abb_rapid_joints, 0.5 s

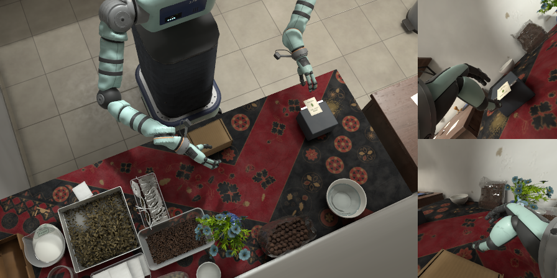R joints 44 35 -21 90 74 -51 52, 631 -97 864, 7 77 -64, 99 3 14, 55, tips 12 5 105, 18 74 105, 3 73 105. L joints 22 91 -41 126 -12 -52 127, 519 359 862, 63 0 -78, -78 0 -63, 47, tips 13 -10 104, 18 -69 105, 4 -70 105. Torso joints 180. Base. Camera 1036 -356 2318, -30 17 -94, 41 91 4
T_ROB_R: MoveAbsJ [44.5,34.6,-20.8,90.2,74.3,-50.9,52.4], vmax, fine, tool0;
T_ROB_R: g_MoveTo 55.4;
T_ROB_R: Set_thumb [12.3,5.5,104.5];
T_ROB_R: Set_index [17.6,73.6,105.5];
T_ROB_R: Set_middle [3.5,73.4,104.9];
T_ROB_L: MoveAbsJ [22.0,90.8,-41.4,125.7,-12.1,-52.1,126.7], vmax, fine, tool0;
T_ROB_L: g_MoveTo 47.4;
T_ROB_L: Set_thumb [12.9,-9.6,104.4];
T_ROB_L: Set_index [17.6,-69.3,105.3];
T_ROB_L: Set_middle [3.6,-69.8,104.9];
Set_torso [179.5];
Set_base [0.0,0.0,0.0];

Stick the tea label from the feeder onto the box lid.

T_ROB_R: MoveAbsJ [44.6,34.8,-20.7,90.4,74.3,-51.1,52.7], vmax, fine, tool0;
T_ROB_R: Set_thumb [11.9,5.7,104.5];
T_ROB_R: Set_index [17.6,73.8,105.4];
T_ROB_R: Set_middle [3.4,73.5,104.9];
T_ROB_L: MoveAbsJ [19.0,75.3,-42.6,112.6,-41.2,-54.9,139.7], vmax, fine, tool0;
T_ROB_L: g_MoveTo 29.3;
T_ROB_L: Set_thumb [13.0,-18.2,104.4];
T_ROB_L: Set_index [17.5,-59.1,105.3];
T_ROB_L: Set_middle [3.7,-59.5,105.0];
Set_torso [178.4];
